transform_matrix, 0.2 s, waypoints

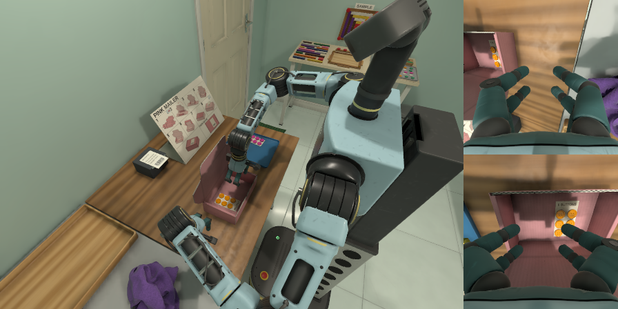R 375 1 870, 1 0 -100, 1 100 0, 56, tips 19 -36 119, 19 36 119, -19 36 119, -19 -36 119. L 381 294 901, 0 -34 -94, 0 94 -34, 35, tips 19 26 131, 19 -25 131, -19 -26 131, -19 26 131. Base. Camera 142 546 1636, 30 -62 -72, -90 -44 0
right matrix: -1.000 0.011 0.005 0.375 0.011 1.000 0.004 0.001 -0.005 0.004 -1.000 0.870; gripper: 0.056; thumb: 0.019 -0.036 0.119; index: 0.019 0.036 0.119; middle: -0.019 0.036 0.119; ring: -0.019 -0.036 0.119
left matrix: -1.000 -0.004 -0.001 0.381 -0.004 0.940 -0.342 0.294 0.002 -0.342 -0.940 0.901; gripper: 0.035; thumb: 0.019 0.026 0.131; index: 0.019 -0.025 0.131; middle: -0.019 -0.026 0.131; ring: -0.019 0.026 0.131
base: 0.000 0.000 0.000

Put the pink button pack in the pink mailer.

right matrix: -1.000 0.028 -0.002 0.381 0.028 1.000 -0.003 -0.069 0.002 -0.003 -1.000 0.871; index: 0.019 0.037 0.119; middle: -0.019 0.037 0.119; ring: -0.019 -0.037 0.119
left matrix: -1.000 -0.005 -0.002 0.381 -0.004 0.941 -0.339 0.294 0.003 -0.339 -0.941 0.901; index: 0.019 -0.025 0.132
